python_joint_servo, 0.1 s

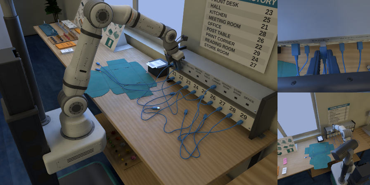R joints 3 18 100 3 37 -6, 655 -30 168, 42 0 -91, 1 -100 0, 14. Torso joints 353. Base. Camera -147 -878 745, 45 71 -55, 84 -54 0
arm.servo_j([0.061, 0.311, 1.753, 0.049, 0.645, -0.099])
arm.gripper.move(0.014)
torso.move(0.353)
base.move(0.000, 0.000, 0.000)

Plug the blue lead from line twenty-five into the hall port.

arm.servo_j([0.062, 0.331, 1.731, 0.055, 0.640, -0.103])
arm.gripper.move(0.000)
